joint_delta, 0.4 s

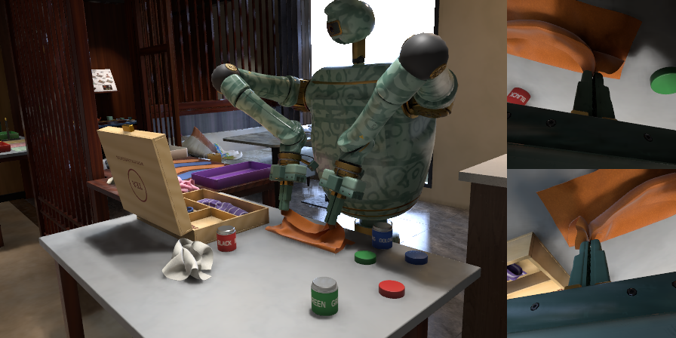R joints 116 13 -128 130 -142 67 113, 374 -40 72, 31 13 -94, 1 99 14, 2. L joints 123 26 -142 140 -151 59 113, 368 132 72, 32 -13 -94, 1 99 -14, 2. Torso joints 293. Base. Camera 1170 835 437, -61 -77 -21, -78 63 -5

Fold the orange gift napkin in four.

R548536525462622455397502 L522566571458650499334502 T496 B500500500
